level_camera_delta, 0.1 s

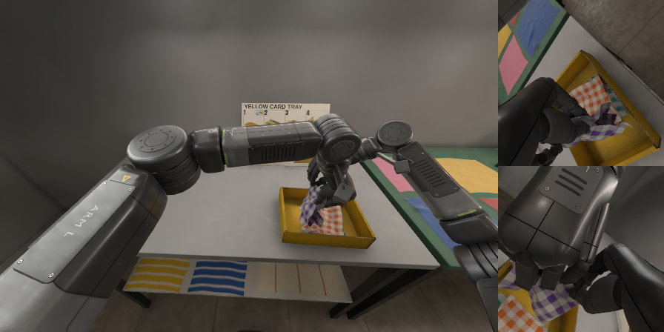R 205 361 377, -31 95 2, -95 -31 7, 0, tips 19 40 124, 21 54 126, 8 49 126, -13 47 122, -28 49 109. L 199 368 301, -28 93 24, -95 -31 8, 0, tips 12 -40 125, 21 -52 126, 5 -53 127, -13 -49 123, -27 -49 110. Base. Head 2 34. Camera 1361, 0 62 79, 100 0 0

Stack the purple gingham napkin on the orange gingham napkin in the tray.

R500501501500500500500t501535481i499479491m497489494r500500500l500501500 L500504500501500500500t508458477i498524489m500513493r502506497l500500500 B500500500 E499500
